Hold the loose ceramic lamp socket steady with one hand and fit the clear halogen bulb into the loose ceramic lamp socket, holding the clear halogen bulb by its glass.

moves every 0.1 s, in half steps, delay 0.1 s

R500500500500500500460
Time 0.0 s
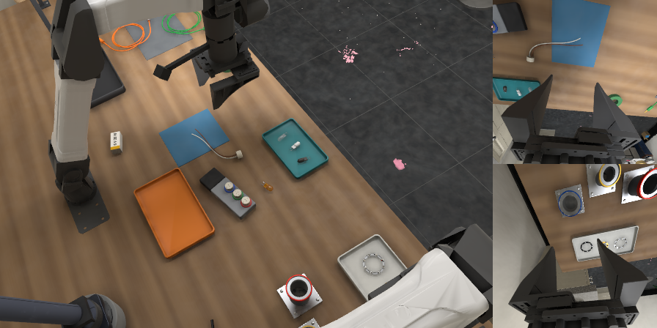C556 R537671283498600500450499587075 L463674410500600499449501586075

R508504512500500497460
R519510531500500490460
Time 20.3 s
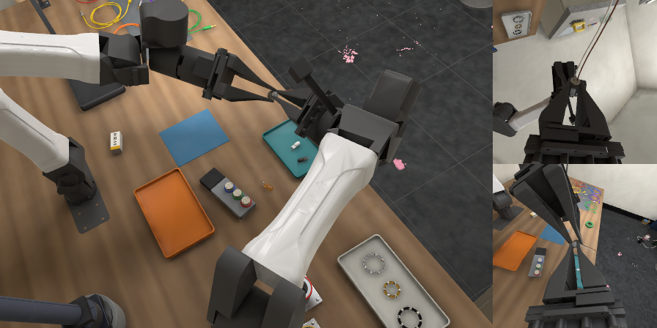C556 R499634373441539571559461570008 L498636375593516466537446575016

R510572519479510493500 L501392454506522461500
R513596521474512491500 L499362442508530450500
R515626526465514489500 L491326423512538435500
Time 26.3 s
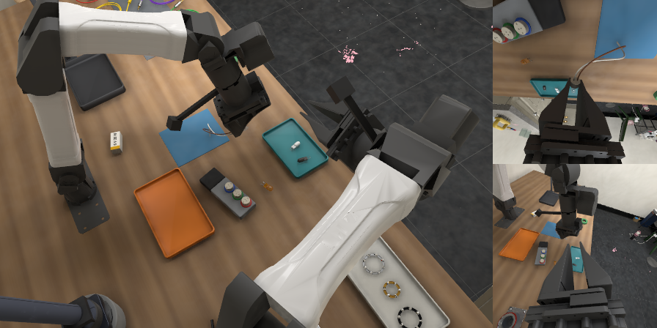C556 R511627359446537576564461566018 L478684391529596504465507593016

L506588521504494508500
L510568519
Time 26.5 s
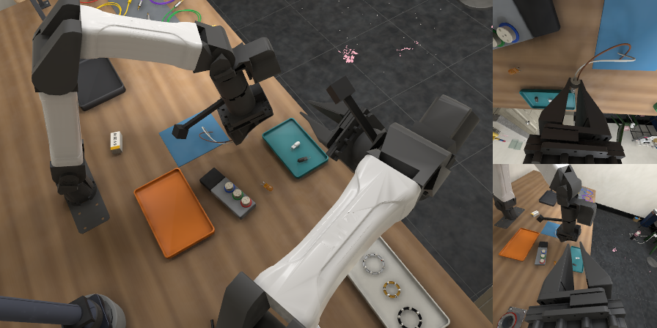C556 R511627359446537576564461566018 L477691391523597504462505592016

L510550516504498501500
hold
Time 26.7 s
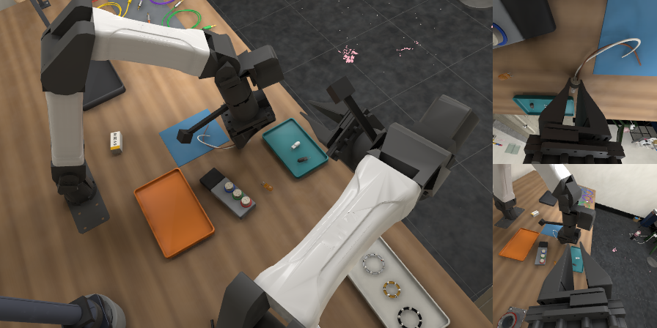C556 R511627359446537576564461566018 L478696392523597505462505592016

hold
hold
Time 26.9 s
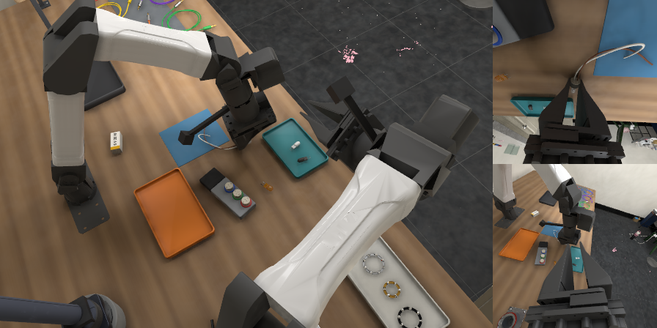C556 R511627359446537576564461566018 L478697392523597505462504592016

hold
hold
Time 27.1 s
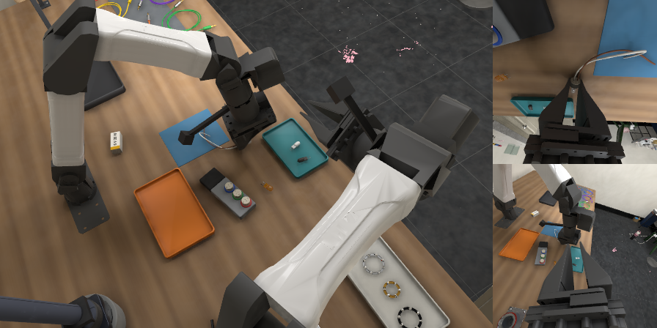C556 R511627359446537576564461566018 L478697392523597505462504592016

hold
hold
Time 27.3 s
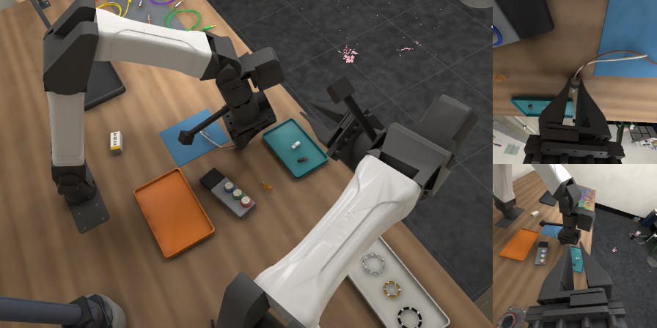C556 R511627359446537576564461566018 L478697392523597505462504592016

hold
L505522509503498500516
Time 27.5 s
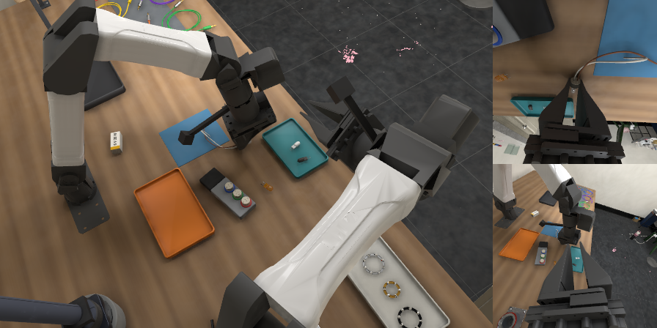C556 R511627359446537576564461565018 L478697392523597505462504592016

hold
hold
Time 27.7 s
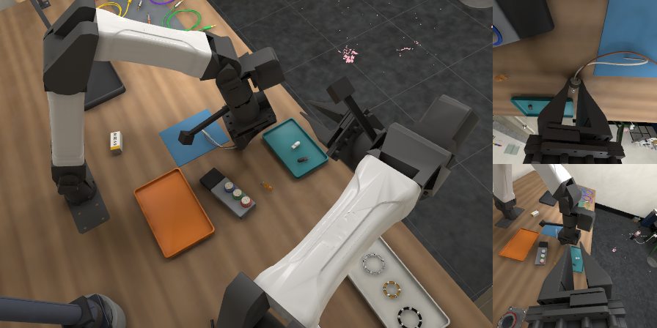C556 R511627359446537576564461565018 L478697392523597505462504592029

hold
hold
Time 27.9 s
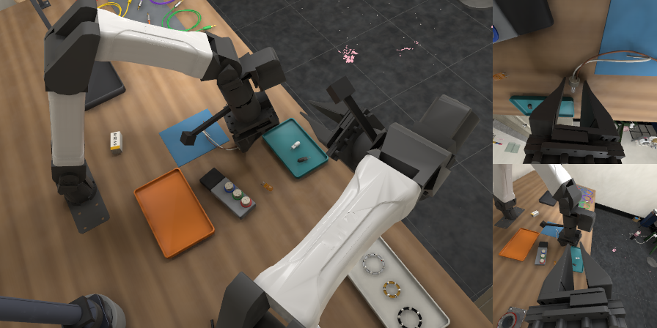C556 R511627359446537576564461565018 L479697393524597505462504592032

hold
hold
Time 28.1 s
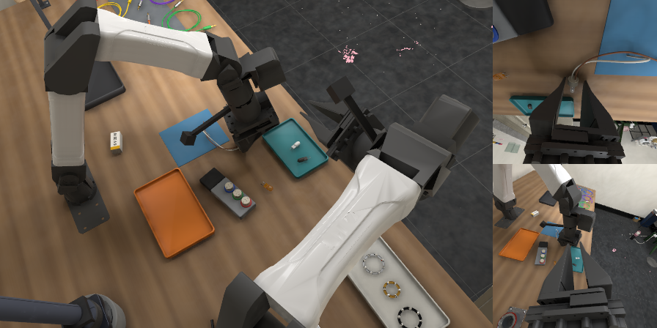C556 R511627359446537576564460565018 L479697393524597505462504592032

L496512507
L497480500500498500500
